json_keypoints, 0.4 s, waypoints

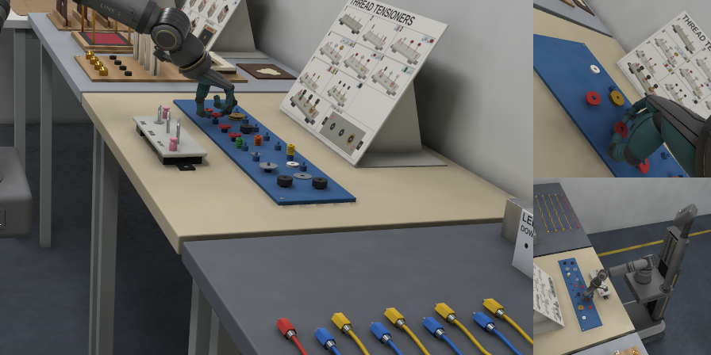R 556 125 19, 4 1 -100, 99 16 4, 9, tips 15 23 90, 15 54 91, 6 37 55. Base. Camera 35 -1536 470, 34 89 -31, 94 -33 8
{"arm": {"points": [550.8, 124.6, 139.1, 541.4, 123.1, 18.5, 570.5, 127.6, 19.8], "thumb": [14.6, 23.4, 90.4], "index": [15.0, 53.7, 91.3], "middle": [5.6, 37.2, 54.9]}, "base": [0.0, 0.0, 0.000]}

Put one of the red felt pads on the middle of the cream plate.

{"arm": {"points": [504.1, 78.9, 179.7, 499.5, 78.1, 59.3, 519.4, 80.6, 60.2], "thumb": [14.9, 25.8, 88.9], "index": [15.6, 49.5, 89.6], "middle": [5.6, 37.6, 54.1]}, "base": [0.0, -0.1, 0.000]}
